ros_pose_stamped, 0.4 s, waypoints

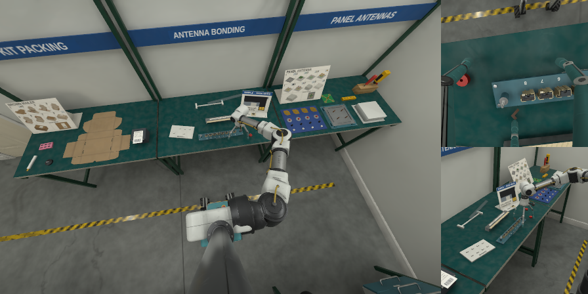R 653 -267 28, -5 0 -100, 61 79 -3, 175, tips 0 -96 199, 84 48 200, -83 49 199. Base. Camera 40 -17 1161, 41 -6 -91, -16 -99 0
pose: {position: {x: 0.6528, y: -0.2666, z: 0.0279}, orientation: {x: -0.324, y: -0.946, z: 0.007, w: 0.025}}
gripper: {position: 0.1749}
thumb: {thumb_x: 0.0000, thumb_y: -0.0964, thumb_z: 0.1995}
index: {index_x: 0.0835, index_y: 0.0482, index_z: 0.1995}
middle: {middle_x: -0.0832, middle_y: 0.0486, middle_z: 0.1994}
base: {forward: 0.0000, left: 0.0000, turn_left: 0.000}

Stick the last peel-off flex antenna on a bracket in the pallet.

pose: {position: {x: 0.6525, y: -0.2664, z: 0.0464}, orientation: {x: -0.324, y: -0.946, z: 0.006, w: 0.025}}
thumb: {thumb_x: 0.0000, thumb_y: -0.0956, thumb_z: 0.1995}
index: {index_x: 0.0833, index_y: 0.0479, index_z: 0.1997}
middle: {middle_x: -0.0831, middle_y: 0.0478, middle_z: 0.1996}
base: {forward: -0.0007, left: 0.0000, turn_left: 0.000}
